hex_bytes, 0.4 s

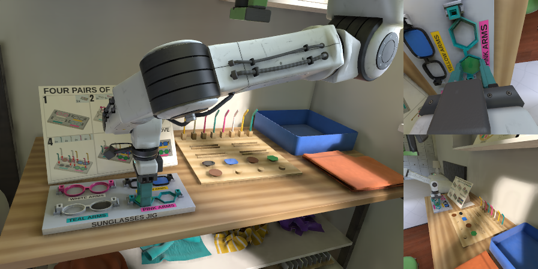R -117 469 678, 0 100 0, 35 0 -94, 41. Base. Camera 508, 3 37 93, 100 -9 0

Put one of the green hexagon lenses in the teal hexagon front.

80080080080080080075E800800800
